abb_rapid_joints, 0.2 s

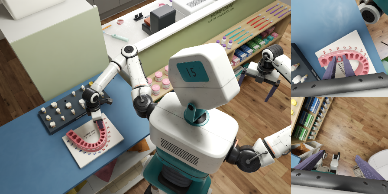R joints 131 35 -103 97 -56 97 -120, 412 -155 293, 0 0 -100, 0 -100 0, 128. L joints 102 42 84 136 85 82 141, -36 490 79, 0 -1 -100, -65 -76 1, 25. Torso joints 386. Base. Camera -471 -140 1235, 50 35 -79, 54 -84 -4
T_ROB_R: MoveAbsJ [131.2,35.2,-103.1,97.3,-55.7,97.4,-119.6], vmax, fine, tool0;
T_ROB_R: g_MoveTo 128.0;
T_ROB_L: MoveAbsJ [101.9,42.3,84.2,136.1,85.0,82.1,141.0], vmax, fine, tool0;
T_ROB_L: g_MoveTo 24.9;
Set_torso [386.3];
Set_base [0.0,0.0,0.0];

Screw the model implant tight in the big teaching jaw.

T_ROB_L: MoveAbsJ [102.1,42.4,84.1,136.5,85.5,82.1,140.5], vmax, fine, tool0;
T_ROB_L: g_MoveTo 0.0;
